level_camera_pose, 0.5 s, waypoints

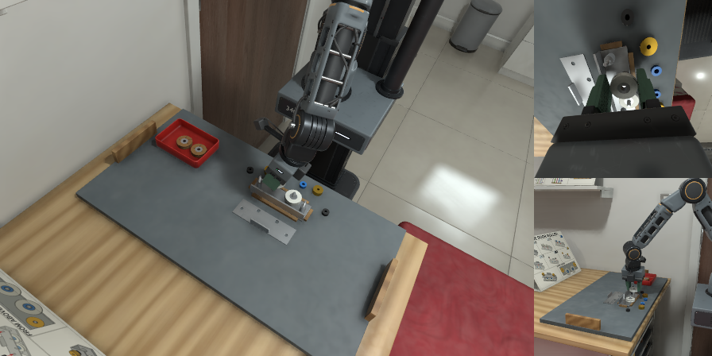R 99 649 519, -23 96 13, 52 1 85, 40. Camera 726, 9 78 62, 99 -12 0
R525662380477596513552501585040

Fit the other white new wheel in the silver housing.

R524664380477596513552501585030
